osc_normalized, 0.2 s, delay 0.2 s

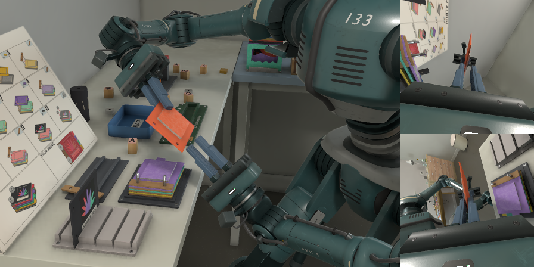R 391 -153 178, -14 83 -53, 50 -40 -76, 7. L 359 -73 117, 45 -64 63, -51 39 76, 15. Base. Camera 753 637 517, -45 -79 -42, -87 48 2

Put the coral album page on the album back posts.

[0.000, 0.000, 0.000, 0.000, 0.000, 0.000, 0.86, 0.025, -0.026, 0.025, 0.000, 0.000, 0.000, 0.72, 0.000, 0.000, 0.000]
